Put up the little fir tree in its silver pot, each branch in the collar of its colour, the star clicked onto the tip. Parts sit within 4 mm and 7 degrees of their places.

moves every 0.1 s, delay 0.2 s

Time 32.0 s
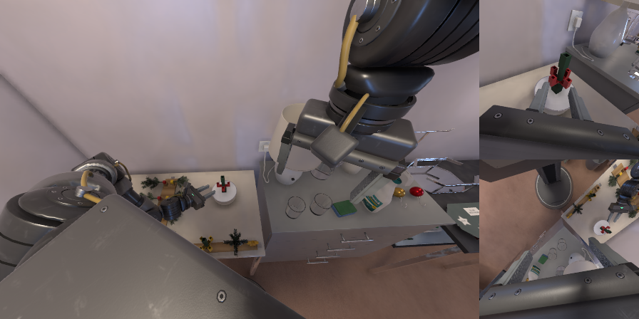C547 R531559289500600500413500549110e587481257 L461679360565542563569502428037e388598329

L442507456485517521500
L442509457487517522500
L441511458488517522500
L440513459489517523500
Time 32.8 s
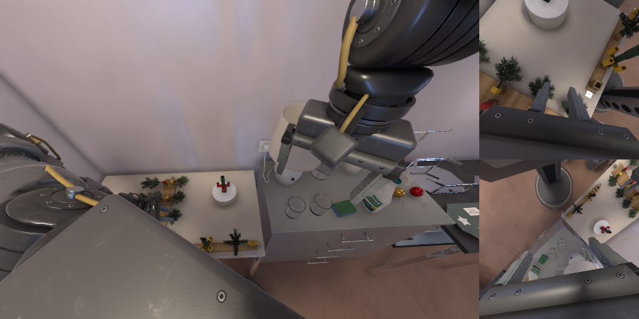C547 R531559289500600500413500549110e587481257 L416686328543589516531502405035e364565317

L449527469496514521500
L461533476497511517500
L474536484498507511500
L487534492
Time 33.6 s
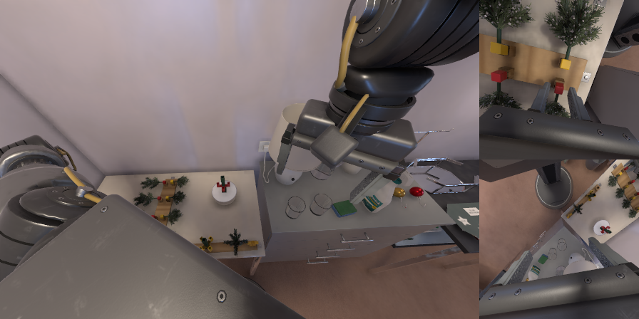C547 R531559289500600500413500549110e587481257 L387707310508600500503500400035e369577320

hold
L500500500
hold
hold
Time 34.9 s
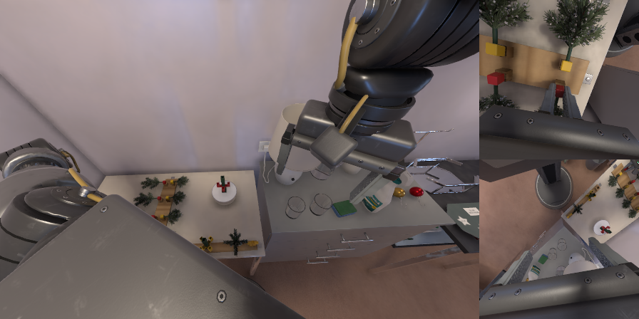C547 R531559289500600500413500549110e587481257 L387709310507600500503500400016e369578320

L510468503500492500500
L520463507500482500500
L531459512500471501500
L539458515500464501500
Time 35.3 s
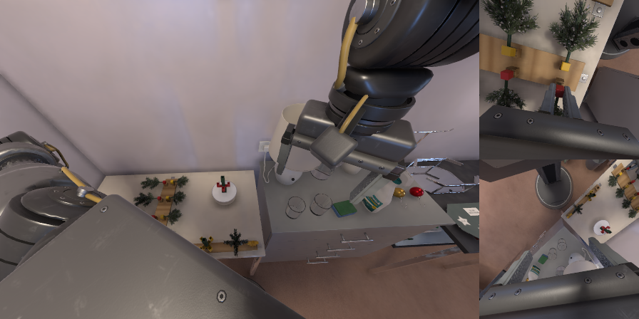C547 R531559289500600500413500549110e587481257 L390700311507600501510500401016e366571319

L543459517499461501500
L544460517499460501500
L544462517499460501500
L543463517499460501500
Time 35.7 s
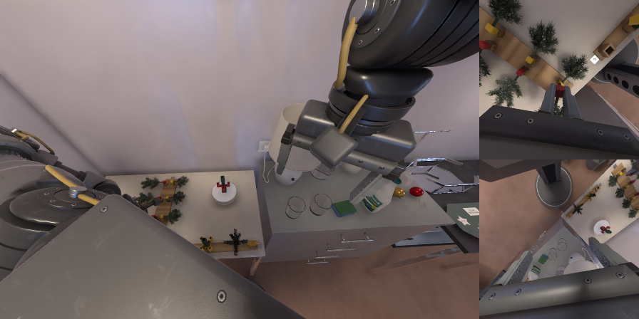C547 R531559289500600500413500549110e587481257 L403685316505600503550500413016e363562317

L544465519499459500500
L544467521499459500500
L544470524499459501500
L543473526499460501500e541511544
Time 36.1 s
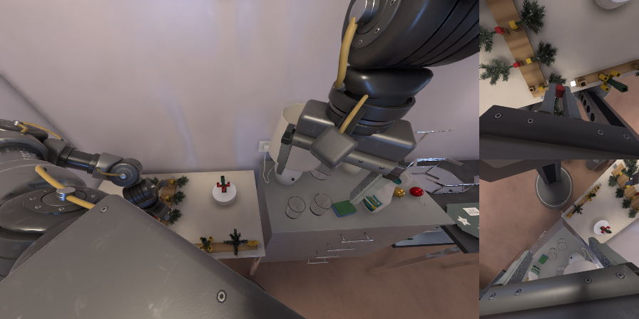C547 R531559289500600500413500549110e587481257 L420670322503600504588499452016e367563322

L543477529499459501500
L543480531498460501500e546499542
L544483532498459500500e548491539
L543485534499459500500e548482536
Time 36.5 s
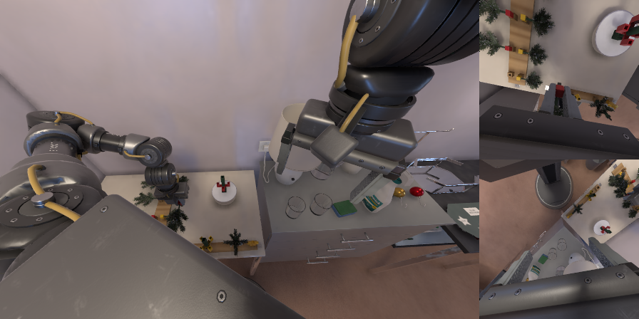C547 R531559289500600500413500549110e587481257 L439658333500600504599499512016e381567336

L543489536499459500500e548475533
L543491539499460500500e546479527
L543493541500460499500e543487521
L542496541500460499500e541494517
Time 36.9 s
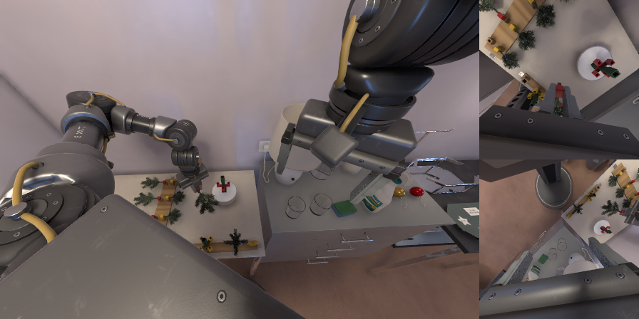C547 R531559289500600500413500549110e587480257 L456653347498600501578500562016e400561351

L542503541500460499500
L541509541500461499500
L537522536500465499500
L531534530501471499500
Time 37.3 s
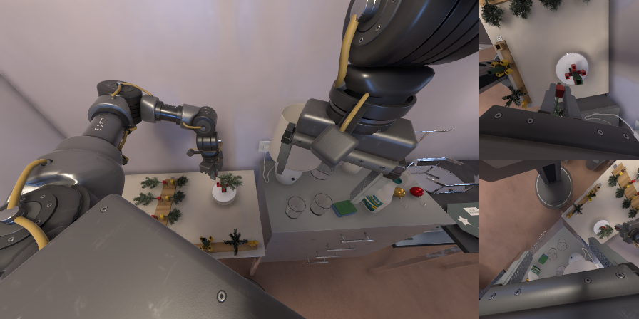C547 R531558289500600500413500549110e587481257 L473652363499600500535500594016e417558358

L521544521501480499500
L512547513501487499500
L504542506
L501532501
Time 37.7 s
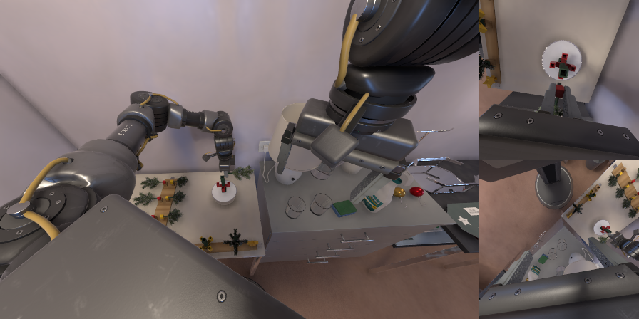C547 R531559289500600500413500549110e586481257 L484666374500600499499501600016e432566360

L499518499
L500507499500500500500
hold
hold
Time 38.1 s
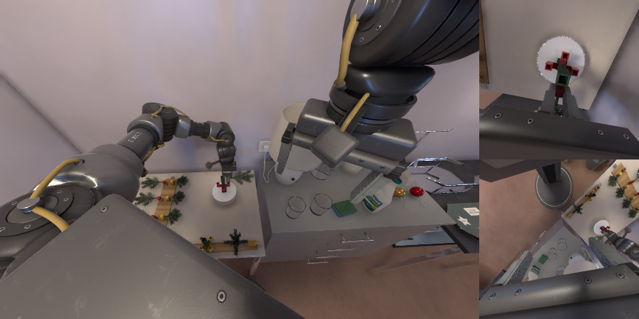C547 R531559289500600500413500549110e587481257 L485677375500600500496500600016e436575359

hold
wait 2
L500505499
L500510499
L500514499
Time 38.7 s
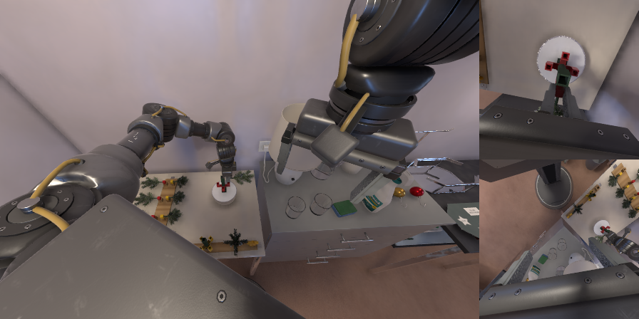C547 R531559289500600500413500549110e587481257 L485677375500600500496500600016e436575359

L500514500
L500513500
L500509500501499499500
L500505500
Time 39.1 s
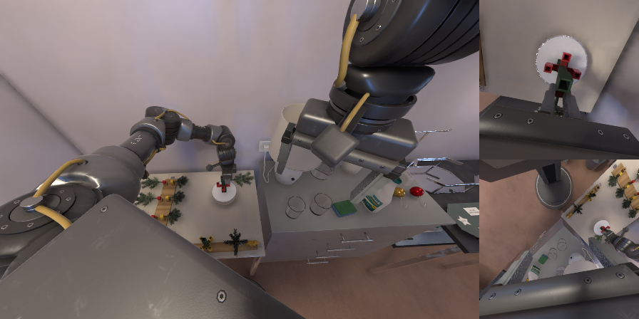C547 R531559289500600500413500549110e587481257 L485682375500600500496500600016e437578358

hold
hold
hold
hold
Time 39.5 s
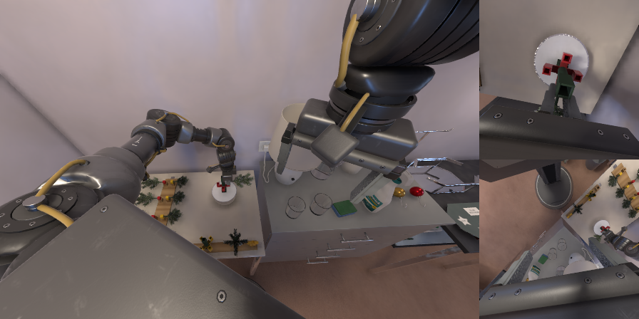C547 R531559289500600500413500549110e587481257 L485684375501600501495499600016e437580358

L500501500499501500520
L500500500
hold
L500499499
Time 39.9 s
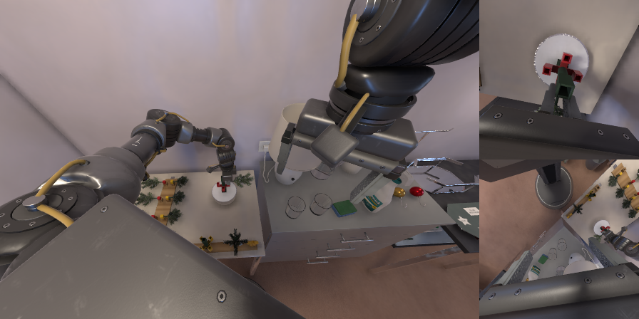C547 R531559289500600500413500549110e587481257 L485684375501600500495500600016e437580358

L500498499
L500496500
L500487500
L498475499
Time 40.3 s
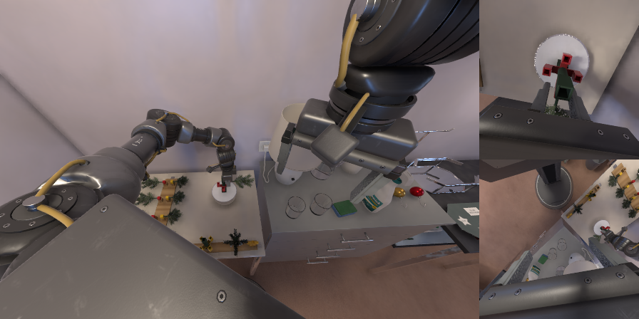C547 R531559289500600500413500549110e587481257 L485684375501600500496500600036e437580358

L491462497
L481456493
L465467486
L450486480500500499500e447485490
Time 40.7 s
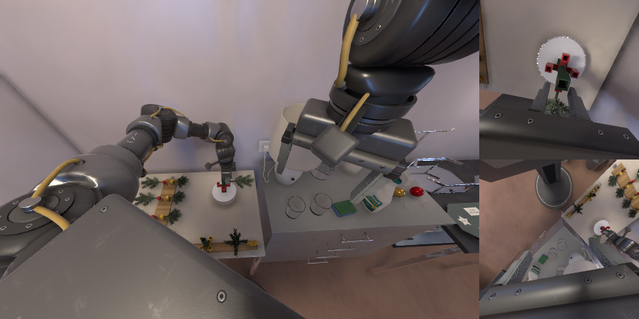C547 R531559289500600500413500549110e586481257 L484675374501600500495500600036e433575359

L442506476e444496484
L441516477
L442522477499500499500
L443523477
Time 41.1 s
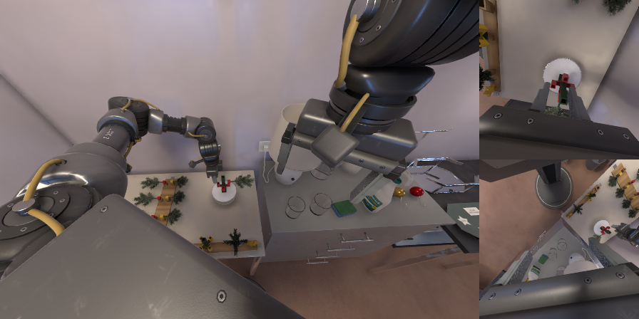C547 R531559289500600500413500549110e587481257 L467668368502600501495499600036e414569356

L444523477500500499500
L444523477
L444523477500500498500
L444523478
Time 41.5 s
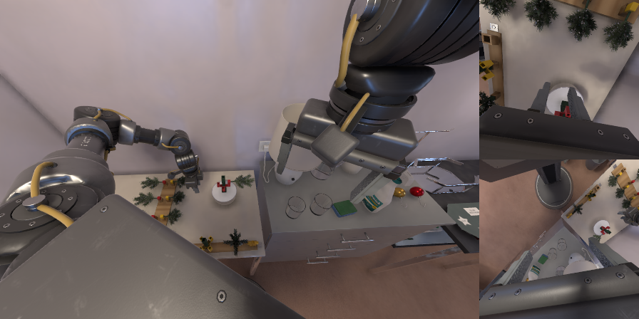C547 R531559289500600500413500549110e587481257 L444676359503600500496500600036e395571346

L443523478
L444523478501501499500
L444523477
L445523478500500498500
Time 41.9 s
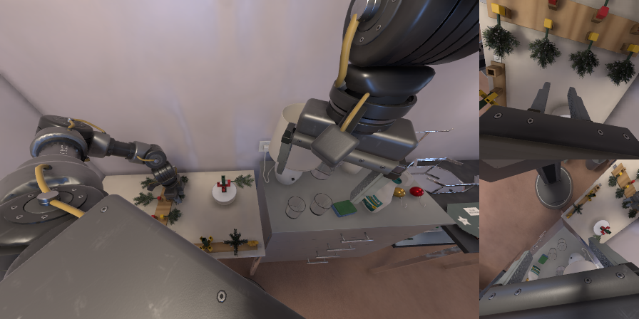C547 R531559289500600500413500549110e587481257 L422686351504600500496500600036e380571335

L447523479
L449523480500500499500e493501491
L457524483e498506495
L467525487e503512500
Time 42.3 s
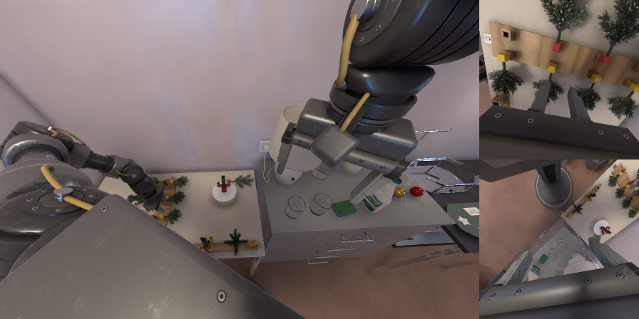C547 R531559289500600500413500549110e587481257 L400695343506600500496500600036e372570326

L482526492e506518501
L494523497501500499500e509518505
L499514499e507512504
L501505500500500500500e503505502
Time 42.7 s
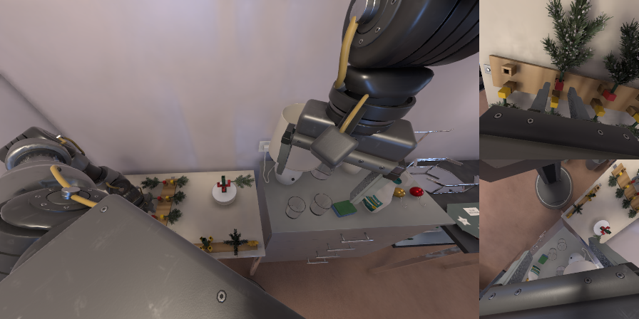C547 R531559289500600500413500549110e587481257 L387705338507600500496500600036e372574326

hold
hold
hold
hold
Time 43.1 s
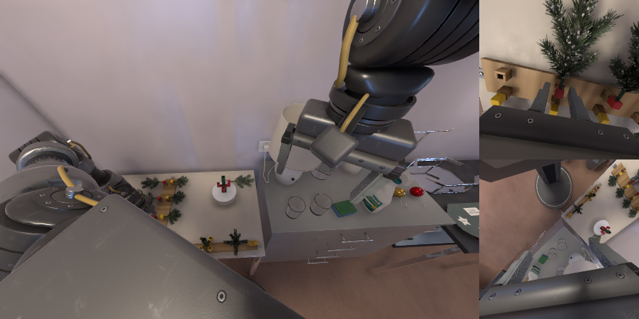C547 R531559289500600500413500549110e587481257 L386709337507600500496500600036e374577326

L500500500500500500485
L500499500500501500473
hold
hold
hold
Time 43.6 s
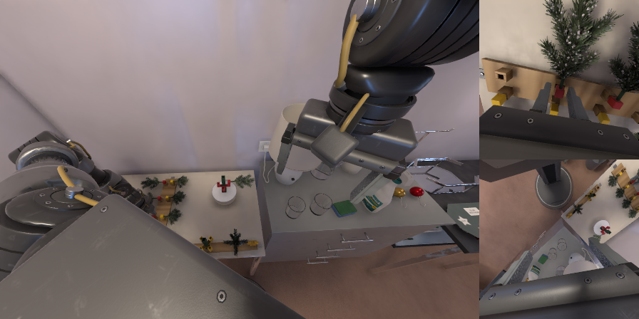C547 R531559289500600500413500549110e587481257 L386708337507600500497500600025e374577326

L500498500
L500489499
L501478500
L505467502
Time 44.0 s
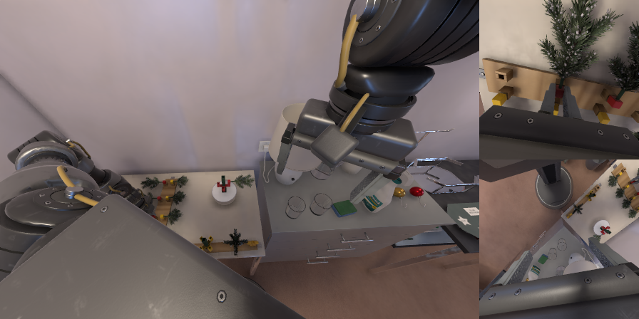C547 R531559289500600500413500549110e587481257 L386708337507600500497500600015e374577326

L512461505
L527461511500500501500
L541465518
L553474524500499502500
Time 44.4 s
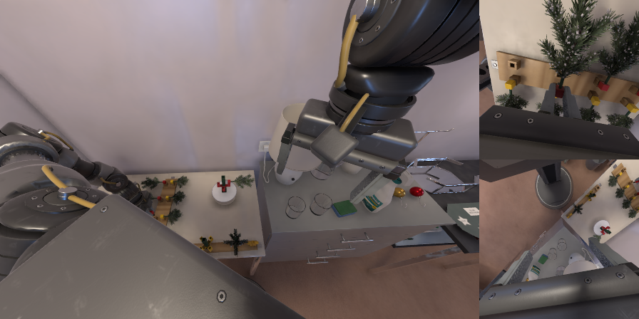C547 R531559289500600500413500549110e587481257 L389695339507600500497500600015e369568323

L557482527
L559488527
L559489527499500501500e533511534
L560490527500500502500e539510537
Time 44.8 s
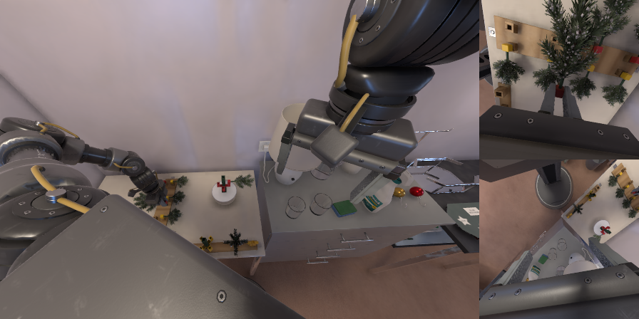C547 R531559289500600500413500549110e587481257 L410685348505600501496499600015e371567326

L560489527500500502500
L560490526500500502500
L560490527
L559490527500500502500
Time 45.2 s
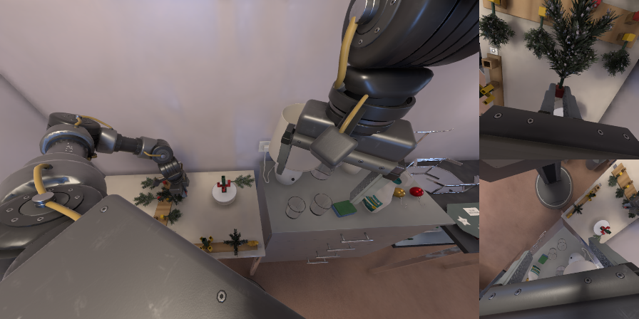C547 R531559289500600500413500549110e587481257 L433681358503600500496500600015e385571340

L557490526
L554491524500499502500e552501524
L550493522e550500520
L538498517
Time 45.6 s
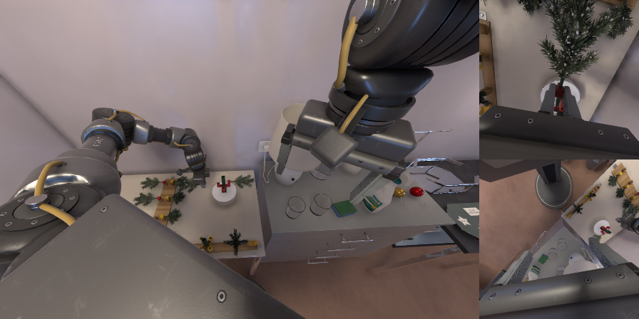C547 R531559289500600500413500549110e587481257 L456678368501600500496500600015e405574351

L525502511
L511503505
hold
hold
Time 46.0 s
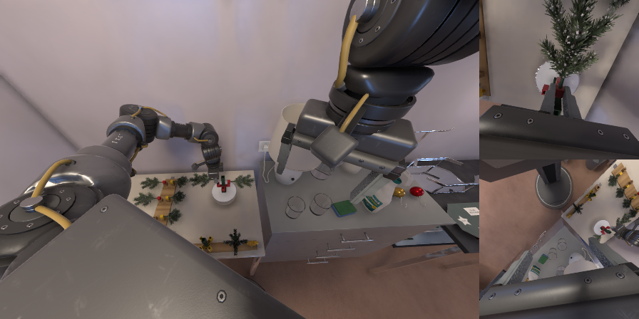C547 R531559289500600500413500549110e586481257 L469677374500600500495500600015e420575356

L500500499
hold
hold
hold
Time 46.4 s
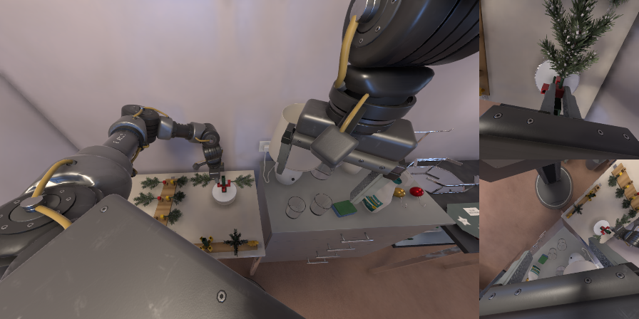C547 R531559289500600500413500549110e587481257 L471677374500600500495500600015e422575357

hold
L499500500
hold
hold
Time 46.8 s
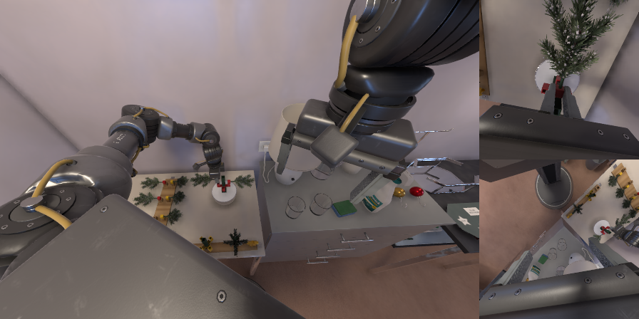C547 R531559289500600500413500549110e587481257 L471677374500600500495500600015e422575357

L501504500500500502500
L502508500500500503500
L501513500500500503500
L500514500
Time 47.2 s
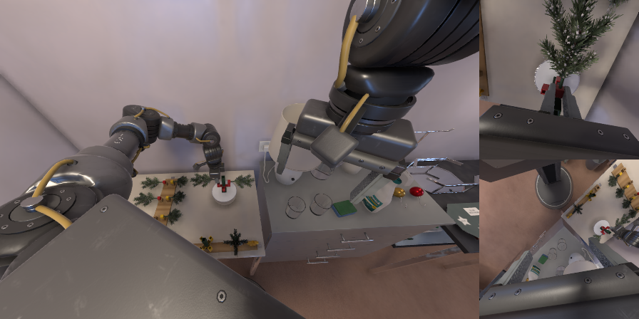C547 R531559289500600500413500549110e587481257 L471678374499600500495500600015e423575357

L499513500
L500510500
L500505500
hold
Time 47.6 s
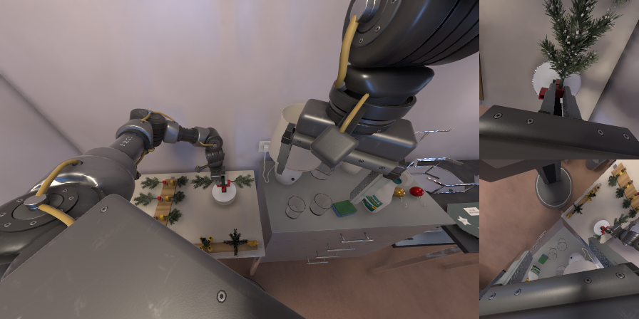C547 R531559289500600500413500549110e587481257 L471683374497600500495500600015e426579357

hold
hold
hold
hold
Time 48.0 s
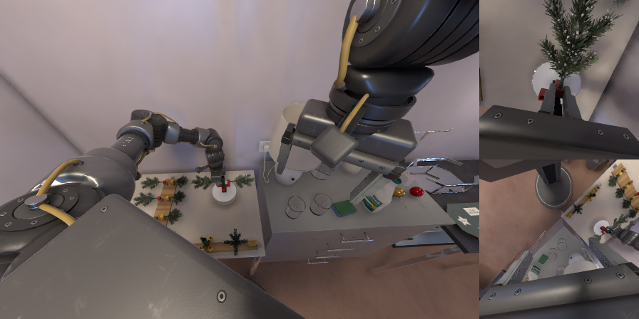C547 R531559289500600500413500549110e587481257 L471684375497600500495499600015e426579357

L501501500500500500520
L501500500
hold
L501499500
hold
L499496500
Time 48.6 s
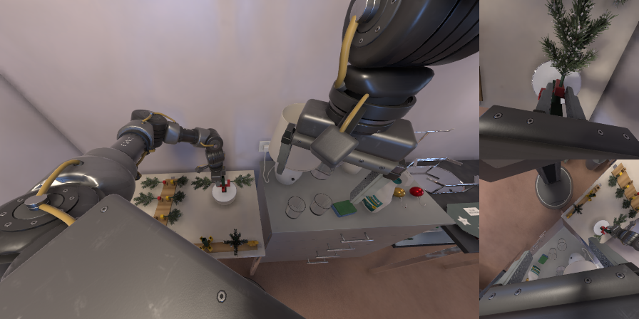C547 R531559289500600500413500549110e587481257 L471684374497600500495500600032e426579357

L499487499
L496477499
L482471497500500499500
L463471495
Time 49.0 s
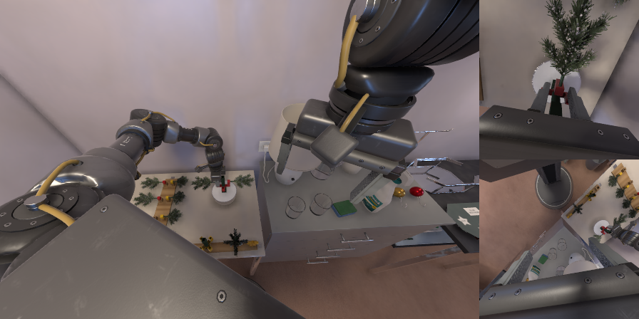C547 R531559289500600500413500549110e587481257 L471682374497600500495500600035e426578357

L449472494499500498500e447475487
L443475493499501498500
L441480492500501498500
L441485492500500498500
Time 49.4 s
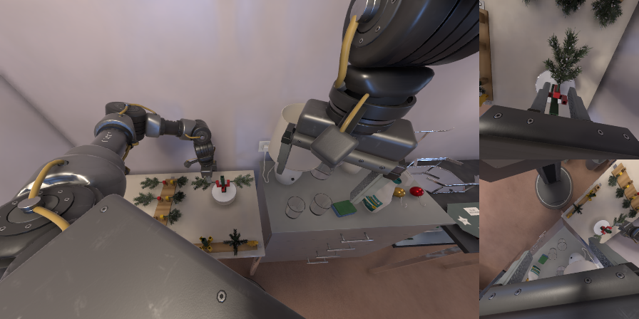C547 R531559289500600500413500549110e586481257 L458671373498600500495500600035e411570354

L441495492500500498500
L441505493500500498500
L442518492
L444526493500500498500
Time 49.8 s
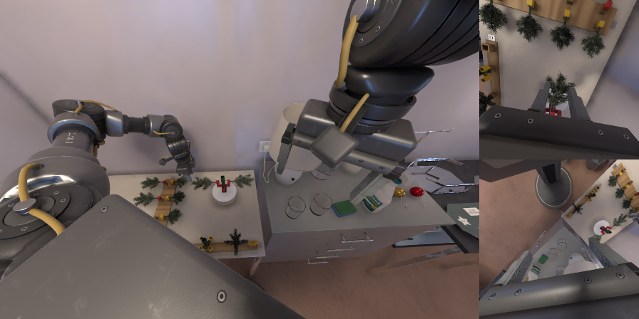C547 R531559289500600500413500549110e587481257 L438665371501600500496500600035e389564344

L448534494
L451538494500500498500
L455541495
L456542494501500499500
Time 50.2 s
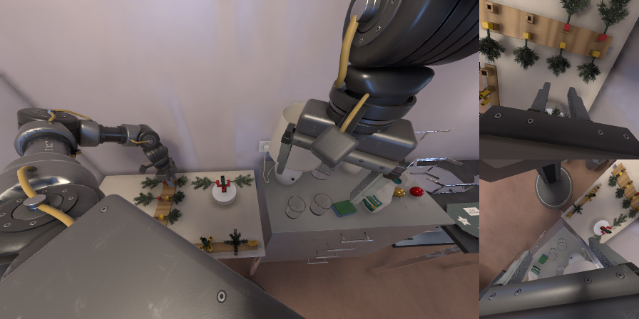C547 R531559289500600500413500549110e587481257 L413674368504600500496500600035e378565334

L459542495501501499500
L461541495e507520502
L468539496500500499500e511522504
L477536497e513524504
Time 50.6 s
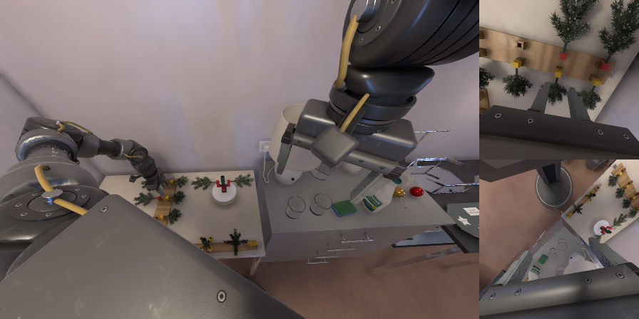C547 R531559289500600500413500549110e587481257 L395691366506600500496500600035e377571332

L487531498501500499500
L496524499
L500513500
L501505500
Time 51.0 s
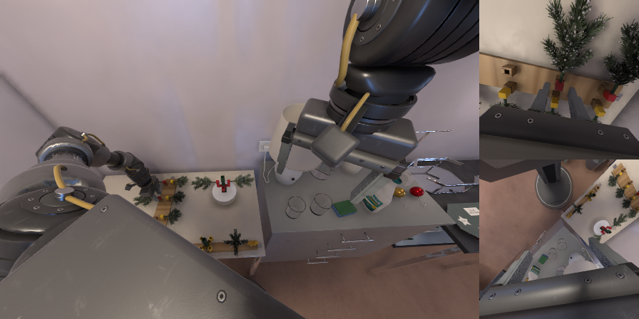C547 R531558289500600500413500549110e587481257 L386705365507600500497500600035e382580333

hold
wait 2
L500499500500500500485
L499499500500500501474
hold
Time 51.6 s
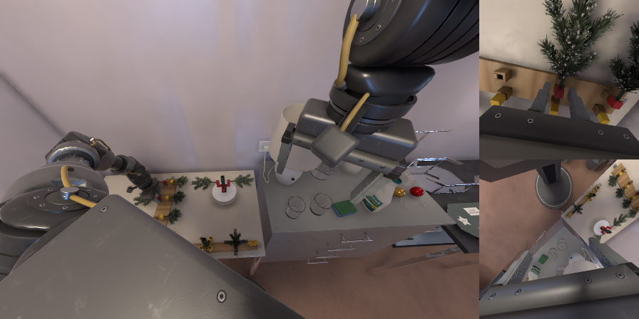C547 R531559289500600500413500549110e587481257 L385709365507600501497499600035e383584334

hold
hold
L500498500
L500489500
L501478500
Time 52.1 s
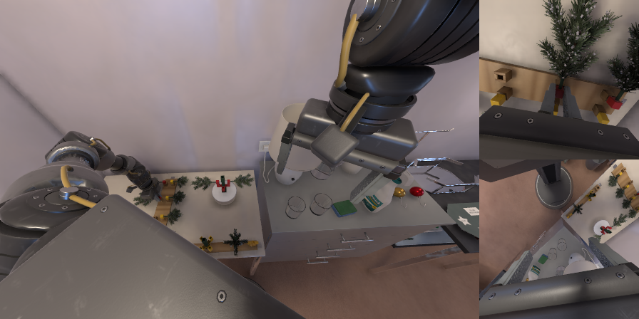C547 R531559289500600500413500549110e587481257 L385709365507600501497499600016e383583334

L502467501
L505460502500502499500
L512452505500506500500
L521448509499510500500
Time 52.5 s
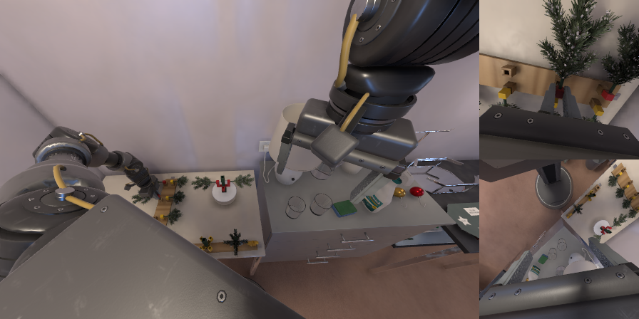C547 R531559289500600500413500549110e587481257 L386701365506600501497499600016e379577332

L532449514499515501500
L539455518499519501500
L546461522500523501500e513487516
L549466523500524501500e519491521
